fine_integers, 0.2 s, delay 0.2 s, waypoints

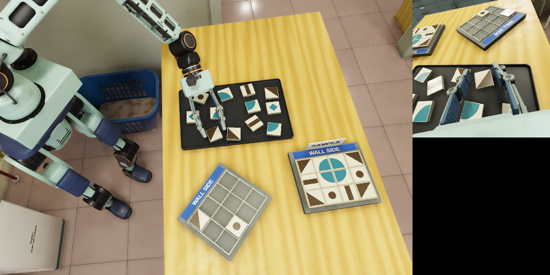R 559 219 50, 58 -55 -60, -68 -73 0, 55. Base. Camera 794 -154 880, -26 36 -90, 90 43 -9
55916,21922,5013,23673,-9376,11890,5534,0,0,0

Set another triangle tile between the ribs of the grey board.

55848,22001,4552,23725,-9384,11855,5534,1,-1,0
